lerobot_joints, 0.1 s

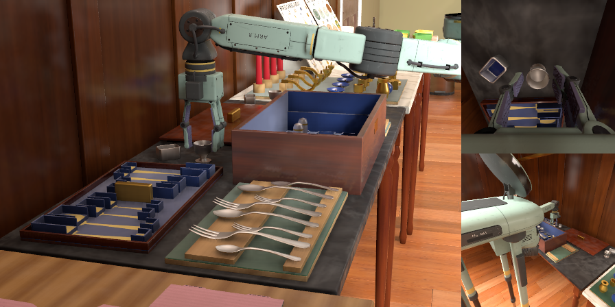R joints -64 99 86 58 85 98 95, 767 369 829, 0 0 -100, -100 0 0, 55. Torso joints 543. Base. Camera 267 1643 1197, 31 -91 -28, -95 -32 -2
{"j1.pos": -63.8, "j2.pos": 99.0, "j3.pos": 85.9, "j4.pos": 58.2, "j5.pos": 84.5, "j6.pos": 98.0, "j7.pos": 95.2, "grip.pos": 46, "t1.pos": 543.4, "forward.pos": 0.0, "left.pos": 0.0, "turn_left.pos": 0.0}

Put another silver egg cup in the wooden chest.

{"j1.pos": -63.8, "j2.pos": 99.0, "j3.pos": 85.9, "j4.pos": 58.3, "j5.pos": 84.5, "j6.pos": 98.0, "j7.pos": 95.1, "grip.pos": 28, "t1.pos": 543.4, "forward.pos": 0.0, "left.pos": 0.1, "turn_left.pos": 0.0}
